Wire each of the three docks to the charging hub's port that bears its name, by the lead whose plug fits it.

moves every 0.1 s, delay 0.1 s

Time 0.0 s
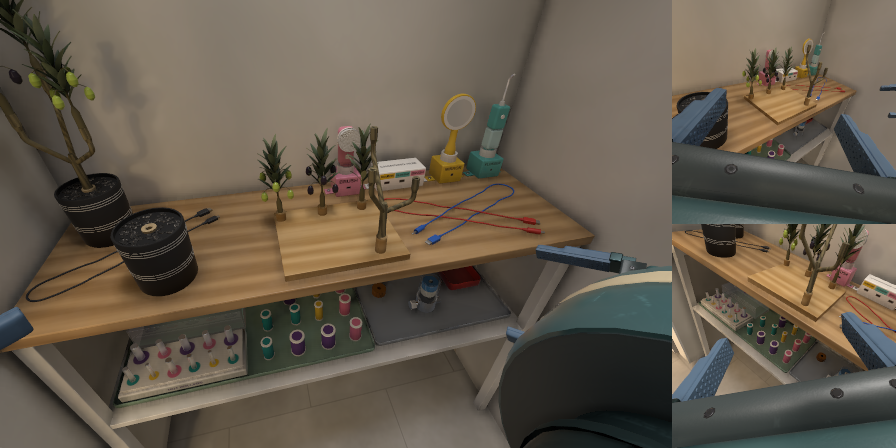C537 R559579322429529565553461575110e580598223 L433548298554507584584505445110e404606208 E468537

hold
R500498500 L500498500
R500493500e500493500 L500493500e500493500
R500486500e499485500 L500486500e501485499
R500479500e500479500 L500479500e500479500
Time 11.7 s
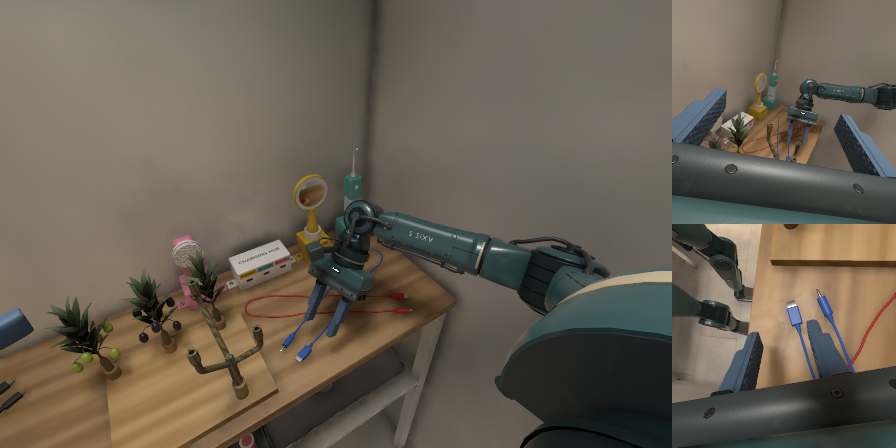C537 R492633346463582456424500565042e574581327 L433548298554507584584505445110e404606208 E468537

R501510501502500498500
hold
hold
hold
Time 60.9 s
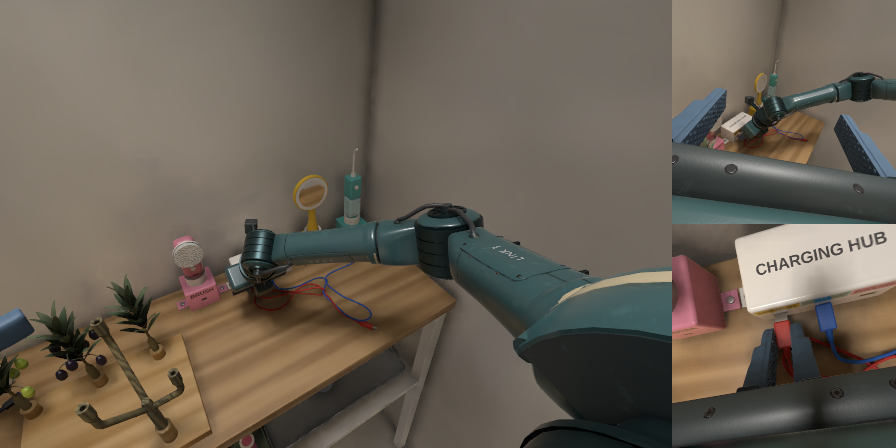C537 R453640380471585544584500554015e539572337 L433548298554507584584505445110e404606208 E468537

R497500504
R496500505
R495500506
R495500508
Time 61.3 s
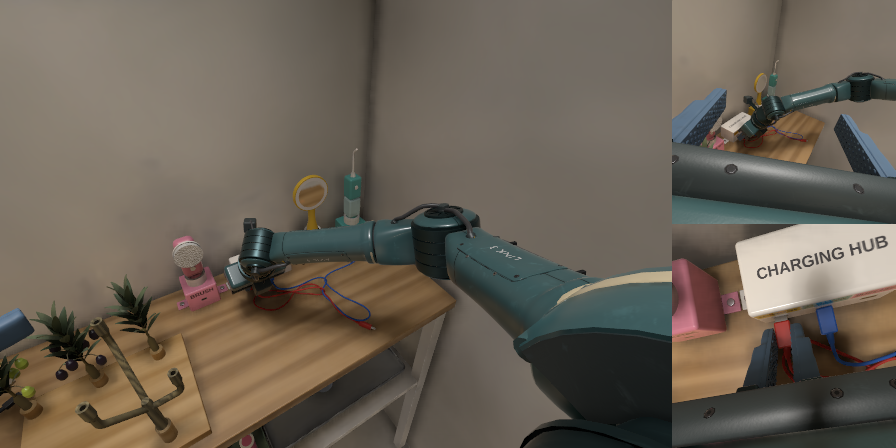C537 R452640381472585544584500554015e538572337 L433548298554507584584505445110e404606208 E468537

R494500509
R493500510
R493500510
R492500512
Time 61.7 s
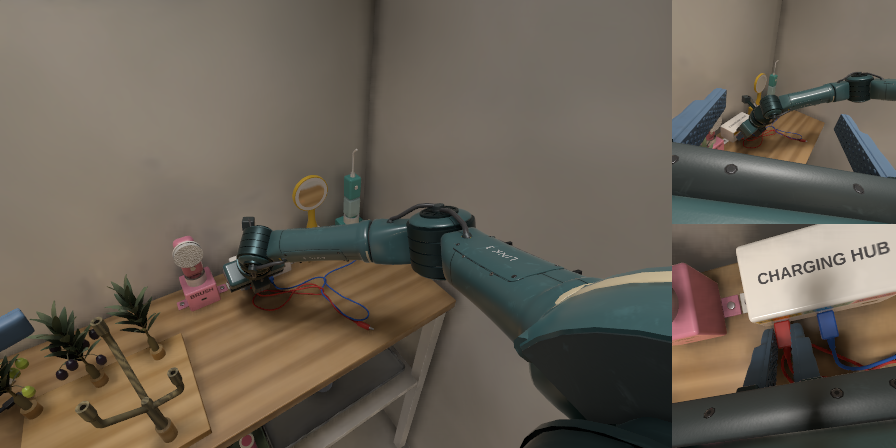C537 R451640383473586543584500554015e536572337 L433548298554507584584505445110e404606208 E468537

R491500514
R489500516
R489499517
R488498517
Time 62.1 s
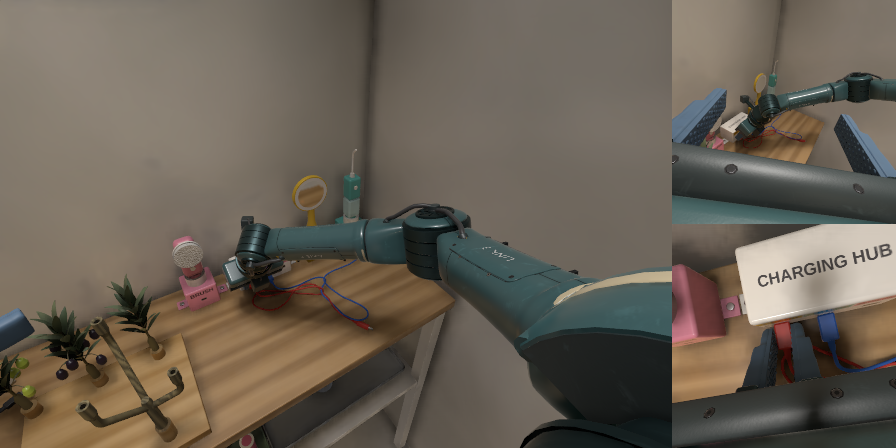C537 R451640384473587542584500555016e534572337 L432548298554507584584505445110e404606209 E468537

R488498517504500503500
R499502502500500500500
hold
hold
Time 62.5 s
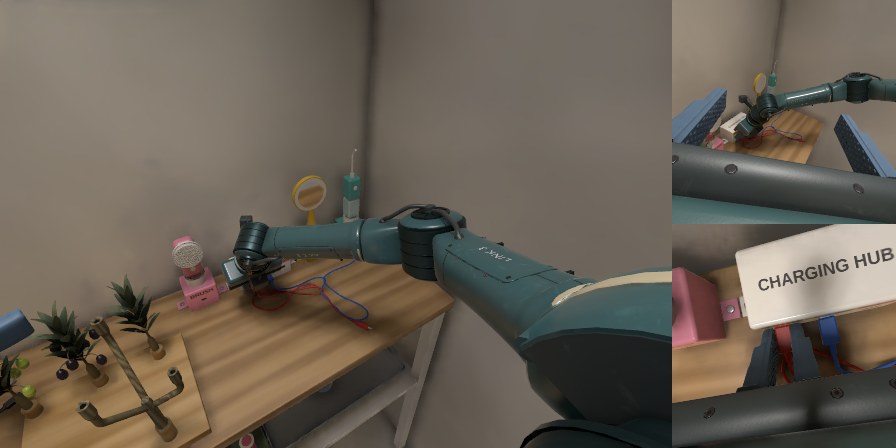C537 R451640384474587541584499555015e533571337 L433548298554507584584505445110e404606208 E468537

hold
hold
hold
R499502501
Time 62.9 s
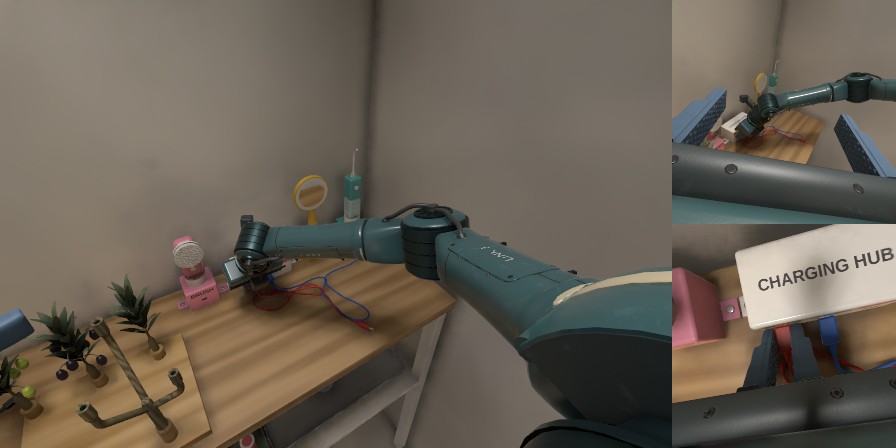C537 R451640383474587541584499554015e534571337 L433548298554507584584505445110e404606208 E468537

R500502499
hold
hold
hold
R500502499499500500512
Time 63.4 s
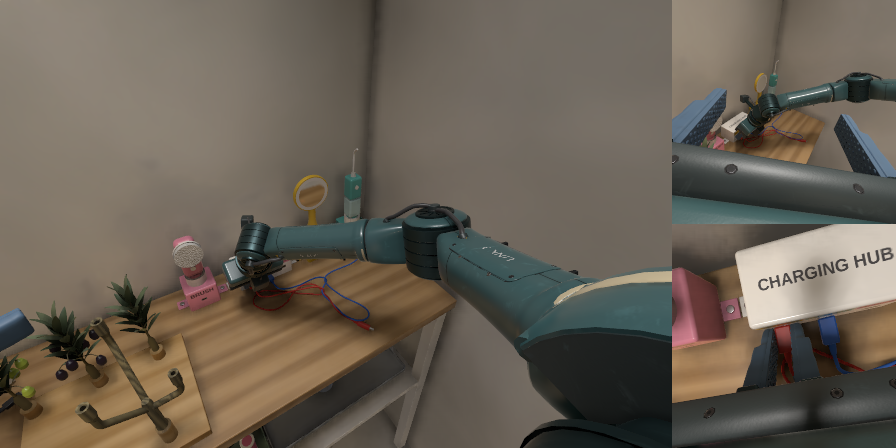C537 R451640383474587542584499554015e535571337 L433548298554507584584505445110e404606208 E468537

hold
hold
hold
R502495499500503500500
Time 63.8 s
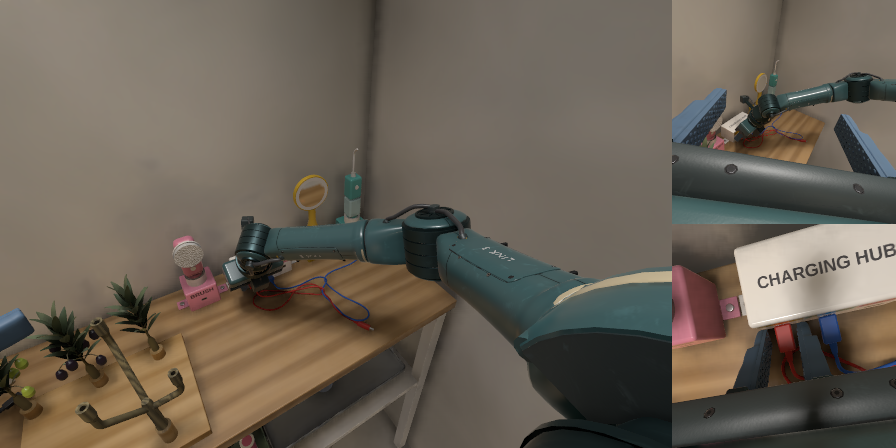C537 R451641383474587541584500554027e535572336 L433548298554507584584505445110e404606208 E468537

R506485498501507500500
R515476497501514500515
R528471498501523500500
R539473500501528500500
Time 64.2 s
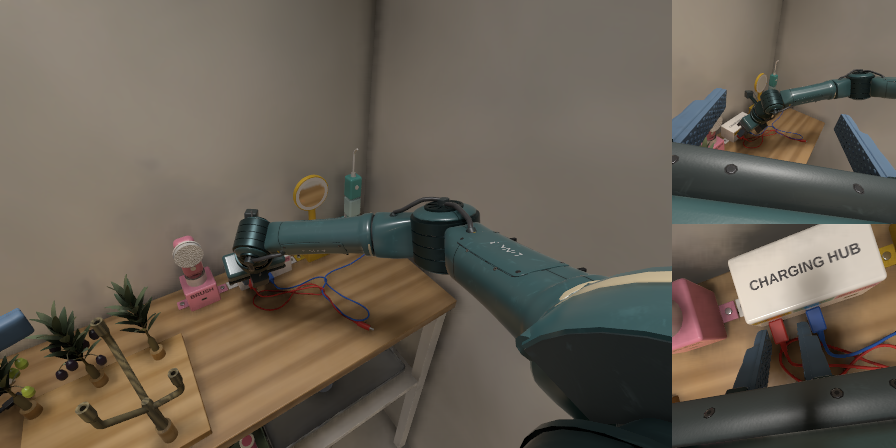C537 R456634382480587545591500542032e538570338 L433548298554507584584505445110e404606208 E468537

R546478503501530500500
R550485506501530500500
R552489507502530499500
R552491506502530499500
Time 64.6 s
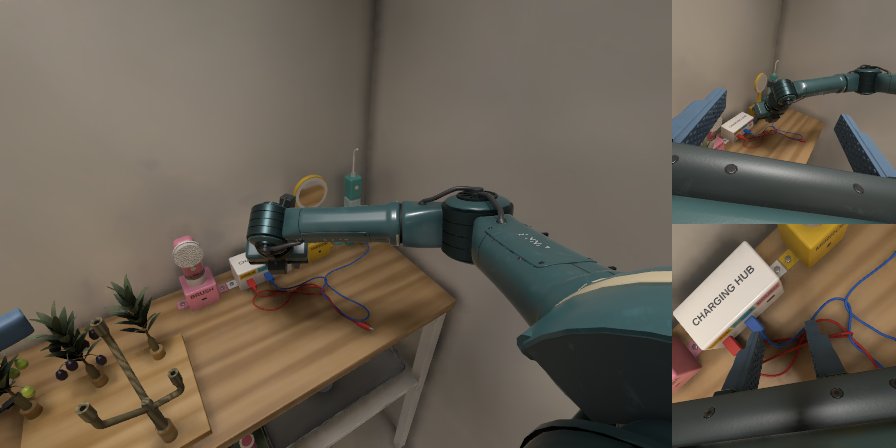C537 R475625383500586551600500500042e547567339 L433548298554507584584505445110e404606208 E468537

R552492506502530499500
R548493506501528499500
R543493504501525499500e514494500
R535493503501519499500
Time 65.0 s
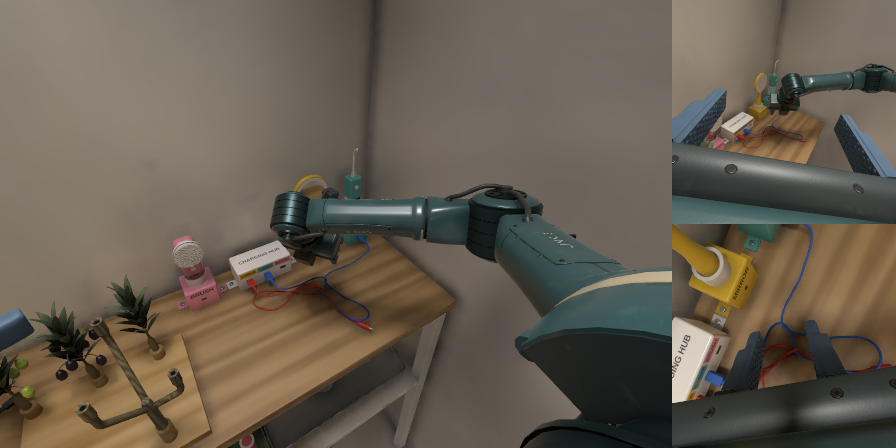C537 R496622386522585549591500459042e556566339 L433548298554507584584505445110e404606208 E468537

R525494502500512499500
R515496501500506499500
R506498500500502500500
hold
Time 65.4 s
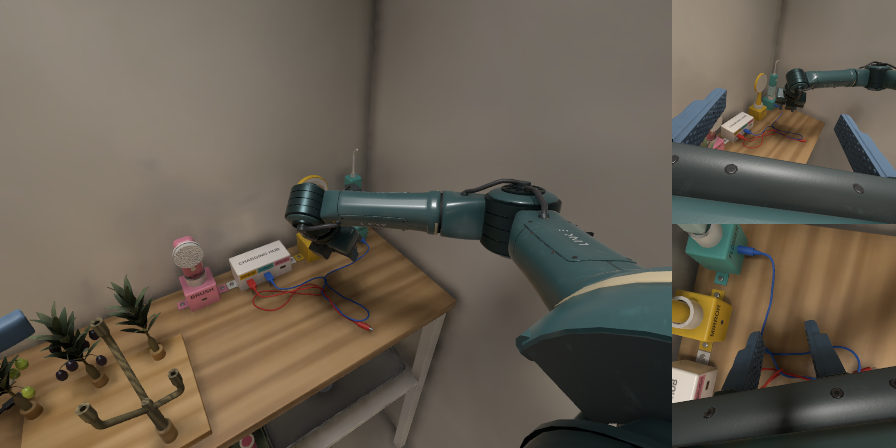C537 R505620386530584545584500445042e560564338 L433548298554507584584505445110e404606208 E468537

hold
hold
B500502495
B502507483
B505515466
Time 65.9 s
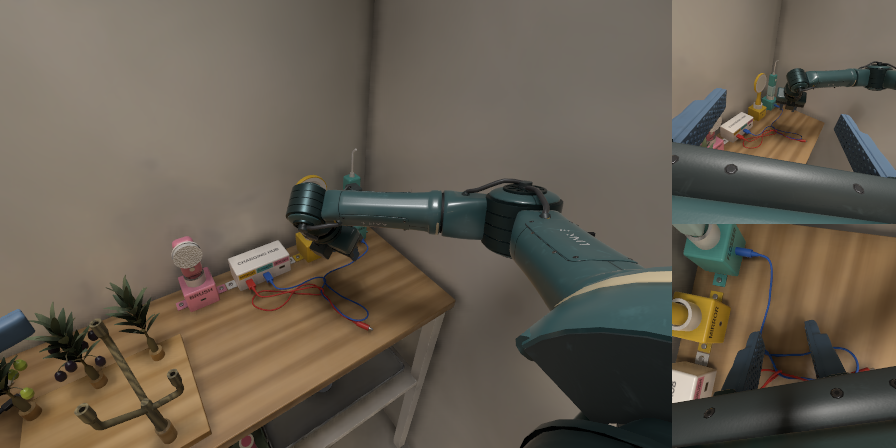C537 R505620386530584545584500445042e560564339 L433548298554507584584505445110e405606207 E468537

B508522450
B510526439
B511528434
B510527436
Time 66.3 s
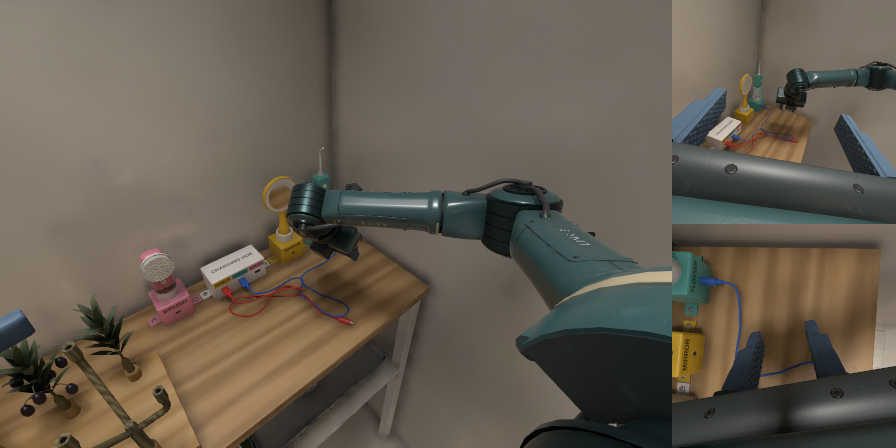C537 R505620386530584545584500446042e560564340 L433548298554507584584505445110e406606206 E468537

B509524443
B507518456
B504511474
hold
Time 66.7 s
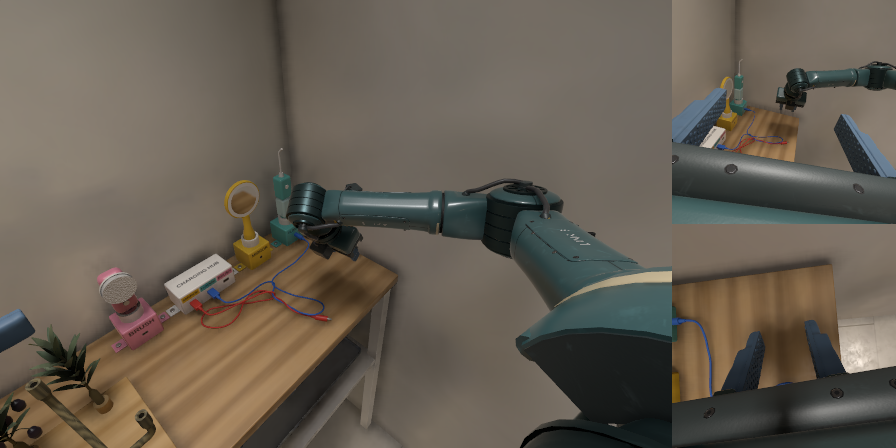C537 R505620386530584545584500446042e561564339 L433549298554507584584505445110e405606207 E468537

hold
hold
hold
hold
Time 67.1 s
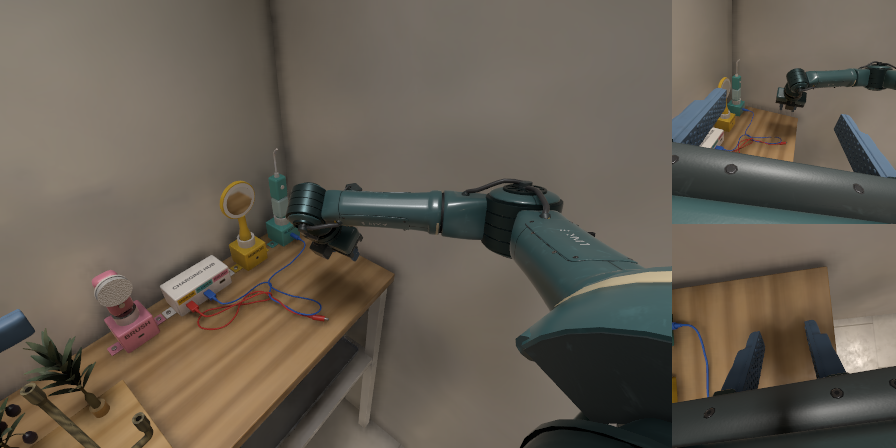C537 R505620386530584545584500446042e561564338 L433548298554507584584505445110e404606208 E468537

hold
R497502495500505500500
R493504489500510500500
R489508483500518500500
R487511479500524499500e471508500
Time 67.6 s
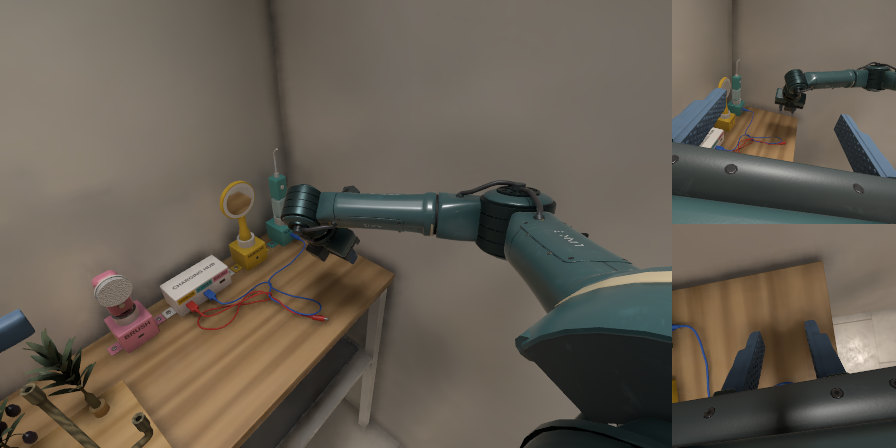C537 R504621384533584543580500440042e558565339 L433548298554507584584505445110e404606208 E468537

R486514477501526499500e467506500
R486514478501526499500e467507498
R486515479500527499500
R486517479500527500500
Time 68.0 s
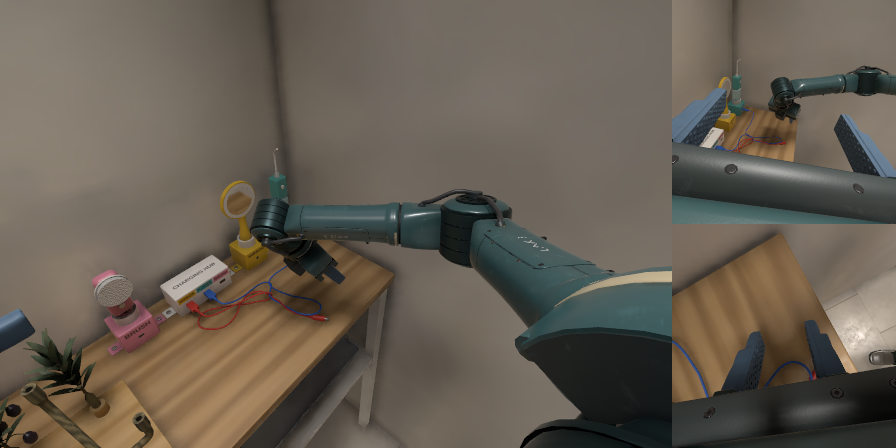C537 R498626375546584530554500416042e545569339 L433549298554507584584505445110e404606208 E468537

R487518480500526500500
R489519481500526499500
R490519484500524499500
R492518488500519499500
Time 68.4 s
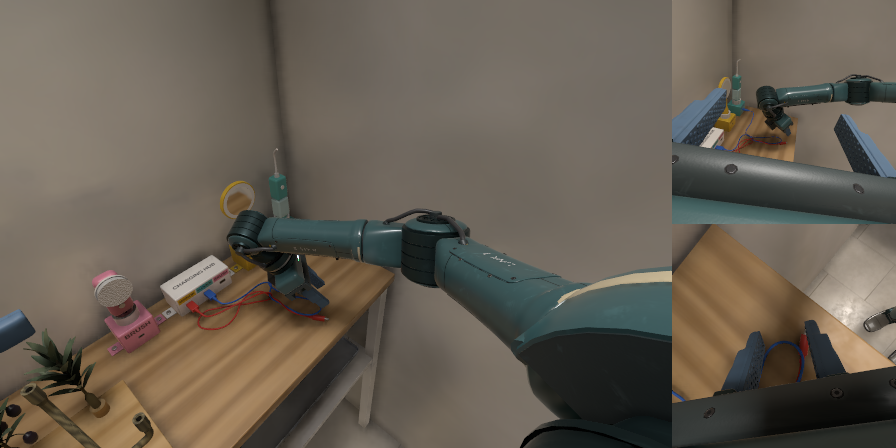C537 R493633367555583509517500401042e532574335 L433549298554507584584505445110e404606208 E468537

R496515492500514500500
R498512496501508500500
R499507498501504500500
hold
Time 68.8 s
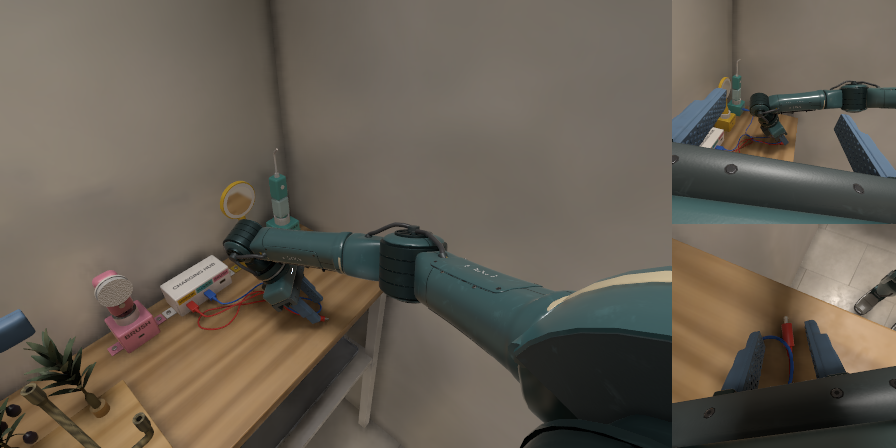C537 R491640363556583497495500400042e526577332 L433549298554507584584505445110e404606208 E468537

hold
R517502499499502501477
R531504498499504501500
R526504499
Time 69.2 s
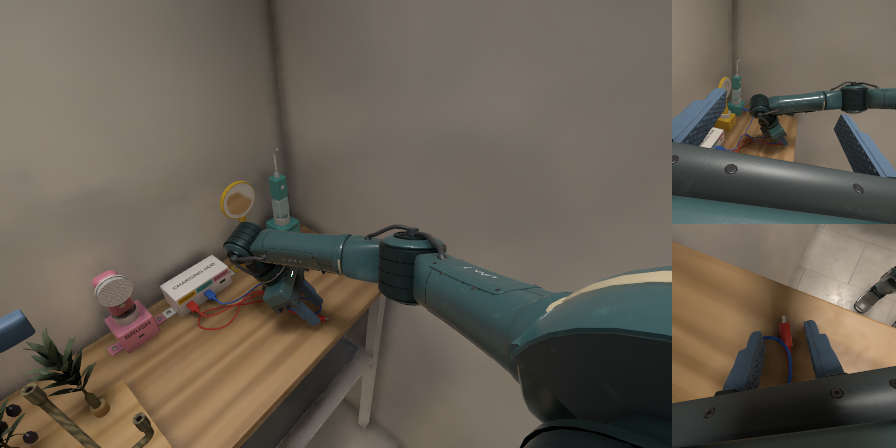C537 R493641363556583496493500400036e528578332 L433549298554507584584505445110e405606208 E468537

R509501499
hold
hold
hold
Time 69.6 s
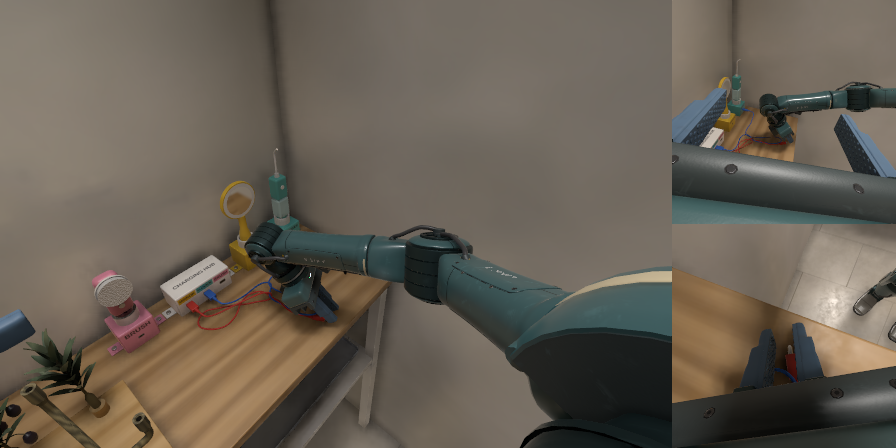C537 R499642362555583494490499400019e536579333 L433549298554507584584505445110e405606208 E468537

hold
R500500500
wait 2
R500502500
R500504500
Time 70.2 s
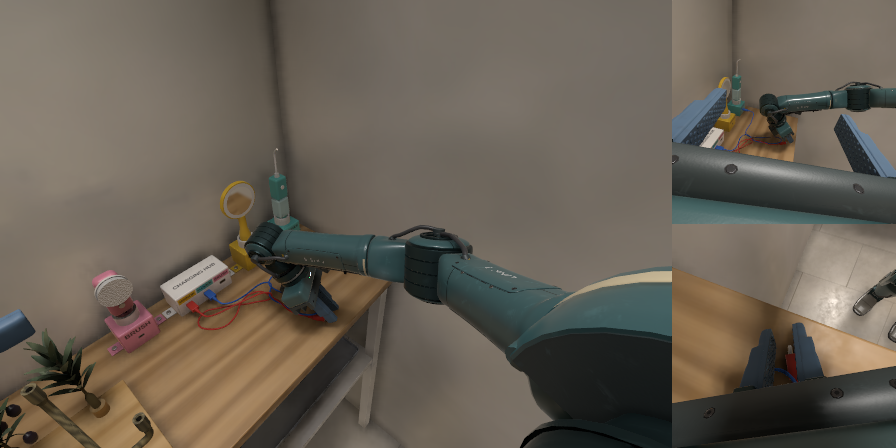C537 R499642362555583494490499400019e535579333 L433549298554507584584505445110e404606208 E468537

R500506499501500499500
R500506499
R500506500
R501506501
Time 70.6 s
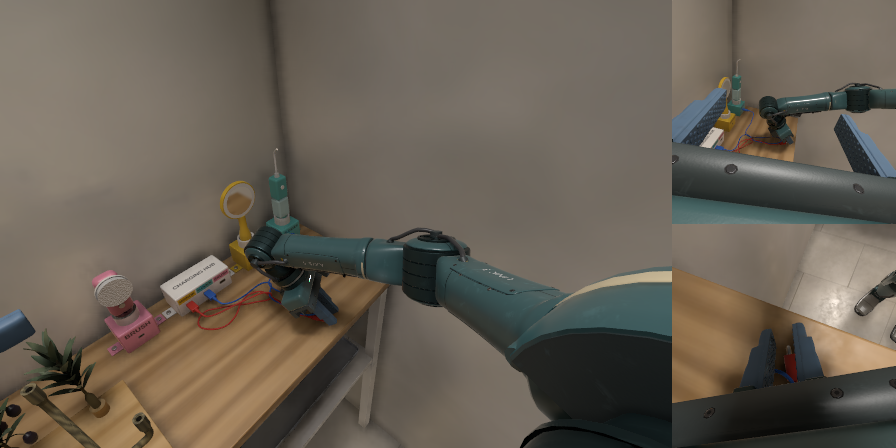C537 R499644362556583495490500400019e534580332 L433549298554507584584505445110e404606208 E468537

R501506500
R500506500
R500506500
R500500500
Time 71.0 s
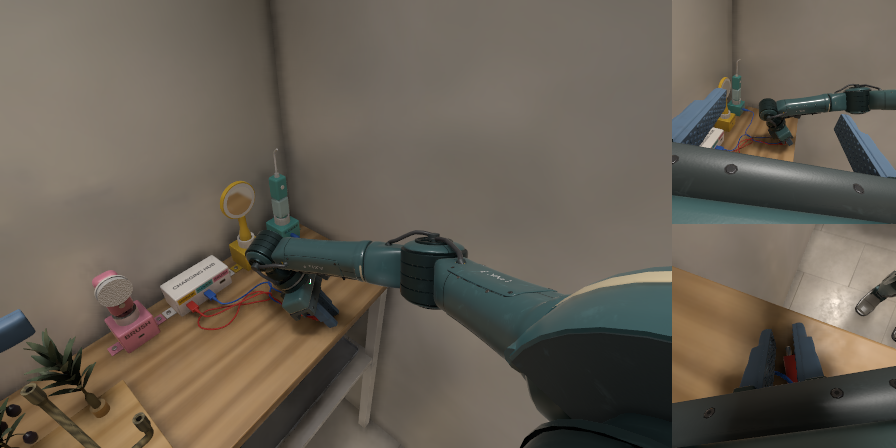C537 R499646362556583495490500400019e534581332 L433549298554507584584505445110e404606208 E468537

hold
hold
hold
hold
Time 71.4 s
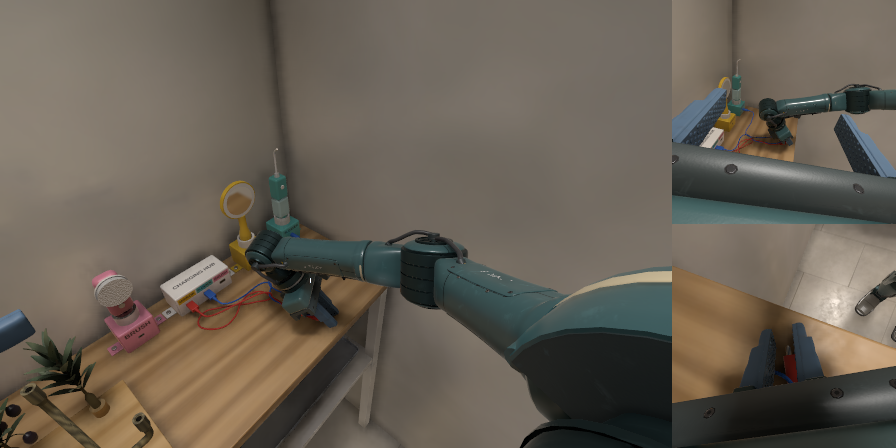C537 R499646362556583495490500400019e534580332 L433549298554507584584505445110e404606208 E468537

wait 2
R499499500
R492499501
R484500501
R480500502
R481500502500500500481
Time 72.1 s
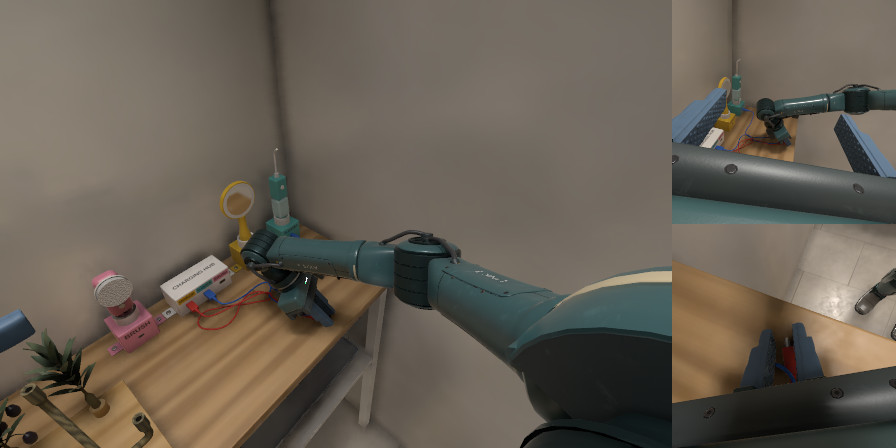C537 R496645362556583495490500400019e530580331 L433549298554507584584505445110e404606208 E468537

R489500501
R496500500
hold
hold
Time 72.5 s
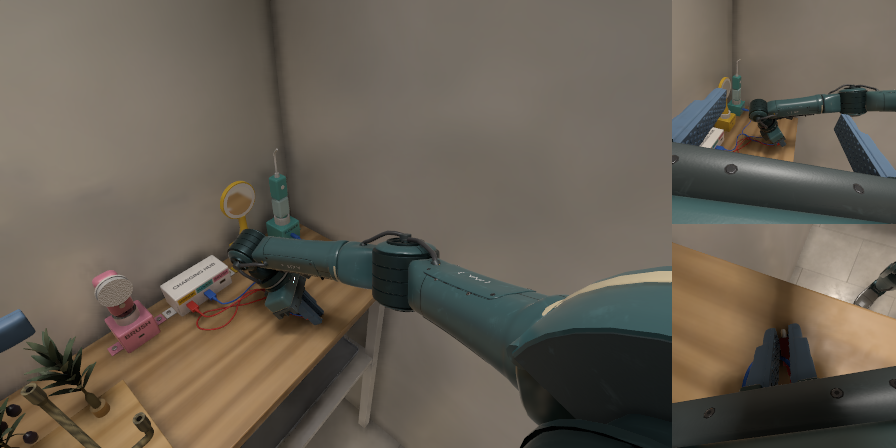C537 R491645363556583495490500400011e524579330 L433549298554507584584505445110e404606208 E468537

hold
R500500498500497500500
R500499496500493501500
R501498493500488500500
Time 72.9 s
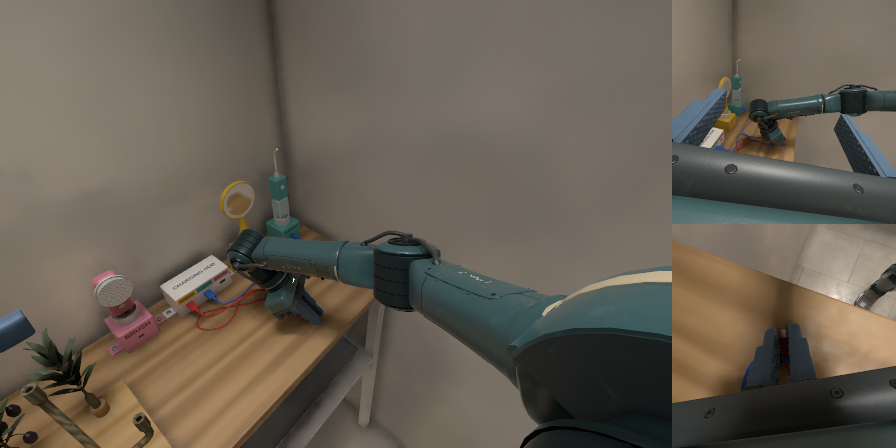C537 R491645362556583496493500400011e524579330 L433549298554507584584505445110e404606208 E468537

R501497491500485500500
R501497490500483500500
R500497491500483500500
R499498491500483500500
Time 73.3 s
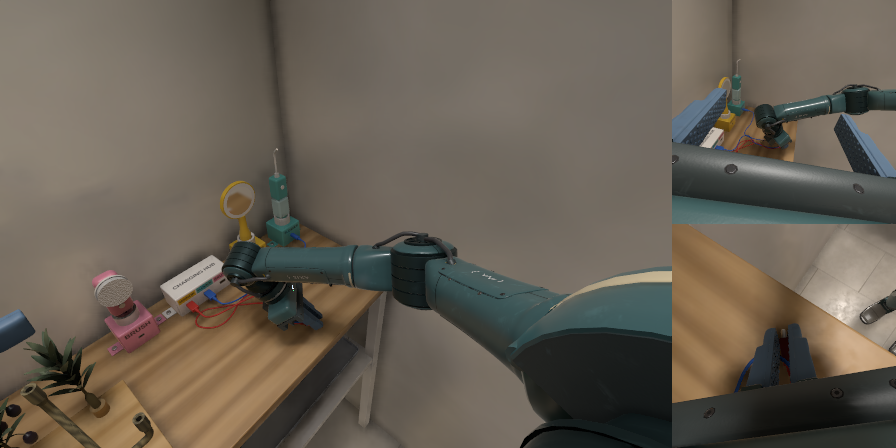C537 R491644359555583509516501401011e531580331 L433549298554507584584505445110e404606208 E468537

R497499492499483500500
R496500492499483500500
R495500493500483500500
R494501493500483500500
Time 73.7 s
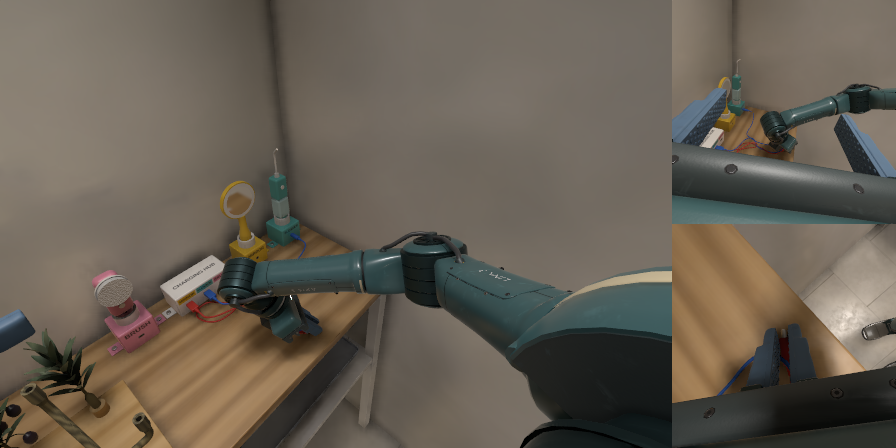C537 R490644355551583522540500408011e535580332 L433549298554507584584505445110e404606208 E468537

R493501493500484500500
R494501493500485500500
R495501494500486500500
R496503496500489500500
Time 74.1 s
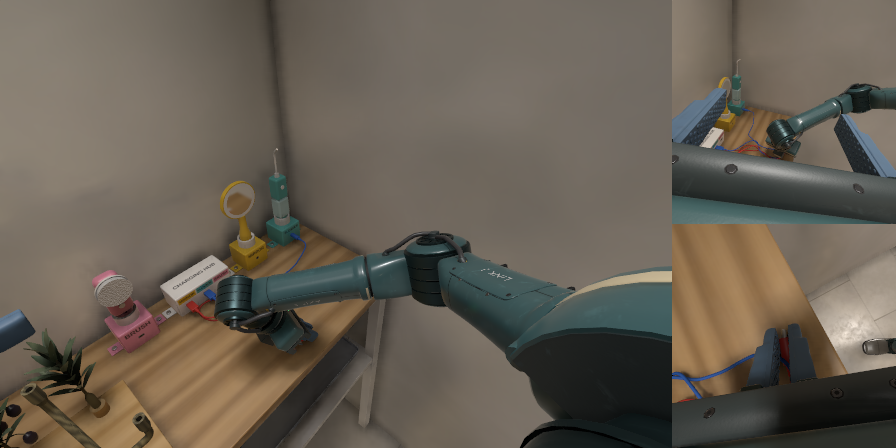C537 R487644352545583533560500420011e536580333 L433549298554507584584505445110e404606208 E468537

R497504497500493500500
hold
hold
R500501500
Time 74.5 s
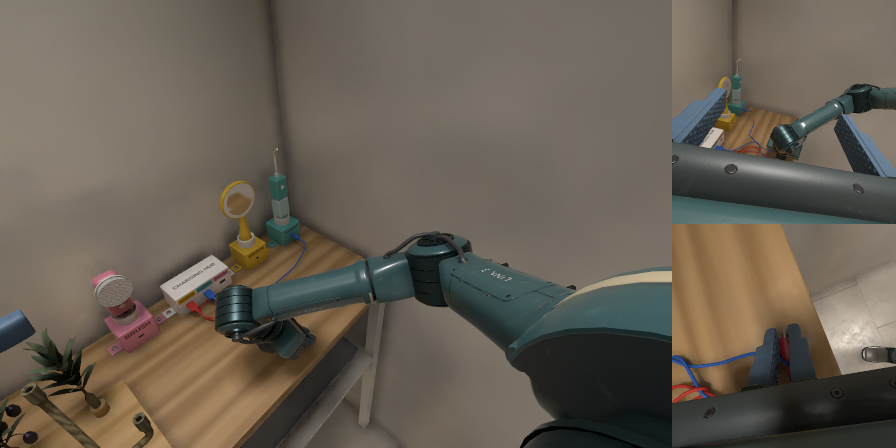C537 R486645351542583537567500425011e537580333 L433549298554507584584505445110e404606208 E468537

hold
R500500500500500500510
hold
hold
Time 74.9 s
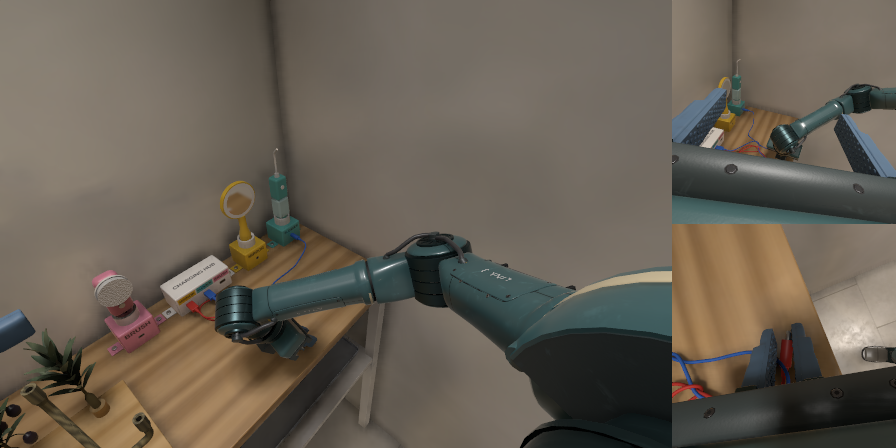C537 R486645351542583537566500425020e537580333 L433549298554507584584505445110e404606208 E468537

hold
R500500500499500501500
R500501501495500506500
R501501501490500511500
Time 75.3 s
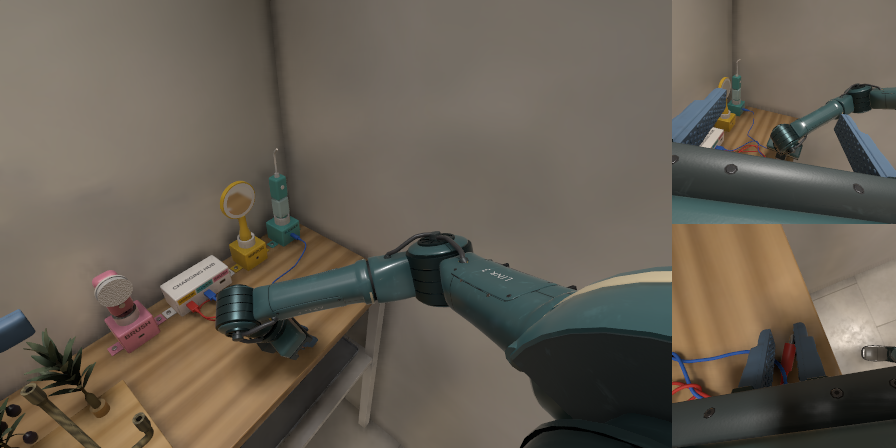C537 R486645351540584536567500425021e537580333 L433549298554507584584505445110e404606208 E468537

R501501500487500514500
R500501500487500515500
R499502500488500514500
R498501499487500514500
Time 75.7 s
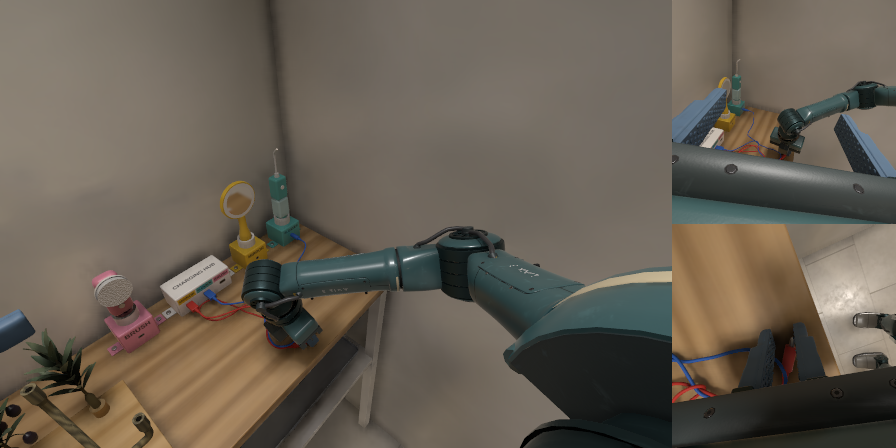C537 R486646351522595520566500425021e547579334 L433549298554507584584505445110e404606208 E468537

R497502497487500514500
R496501496488500514500
R493501494493500509500
R490500492
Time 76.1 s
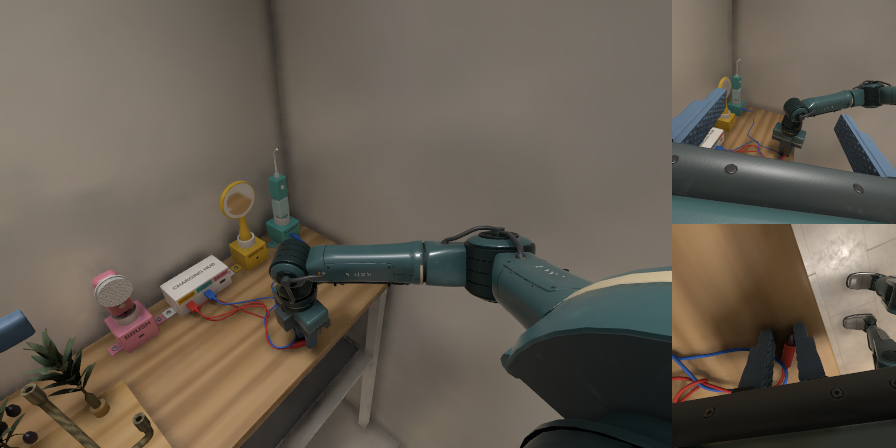C537 R485647350503600503567500425021e556579333 L433549298554507584584505445110e404606208 E468537

R489500491
R491500492
R495500495
hold
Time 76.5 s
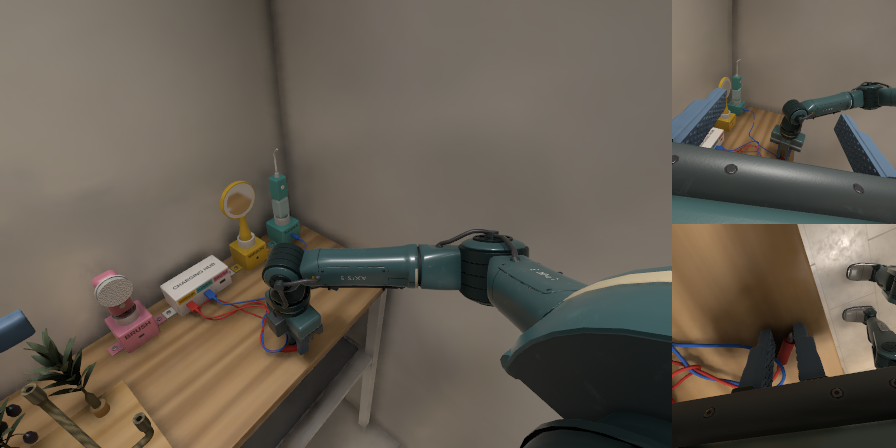C537 R481647347502600503567500425021e554580333 L433549298554507584584505445110e404606208 E468537

hold
R499500499500508500500
R498500498500516500500
R498500497500519500500
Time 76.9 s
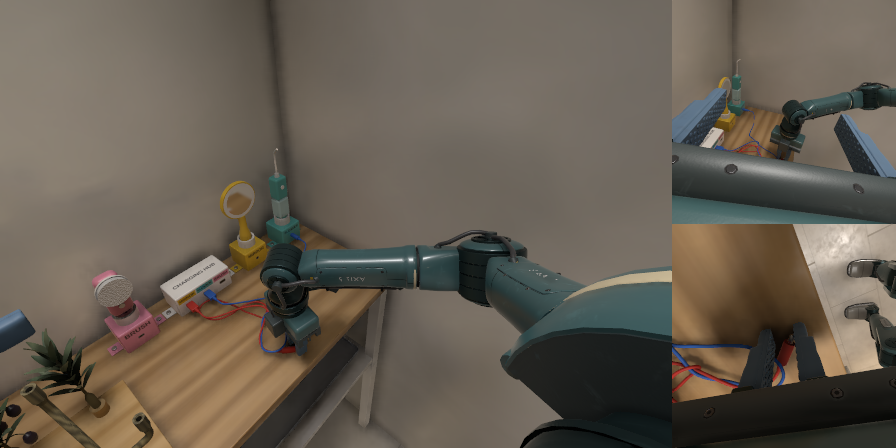C537 R481647346503600502561500421021e554581333 L433549298554507584584505445110e404606208 E468537

R498500498500519500500
R498500498499519500500
R498501498500519500500
R498500498500519500500
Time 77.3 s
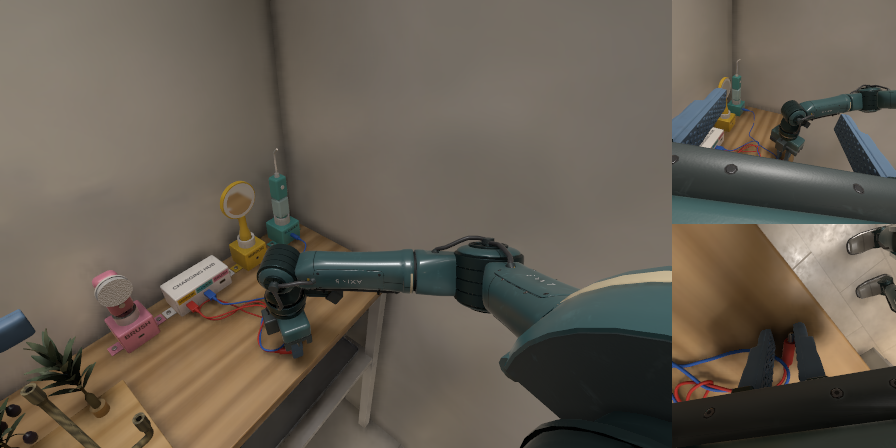C537 R480646345503600501536500407021e553582332 L433549298554507584584505445110e404606208 E468537

R498500497500517500500
R499500498500511500500
hold
hold
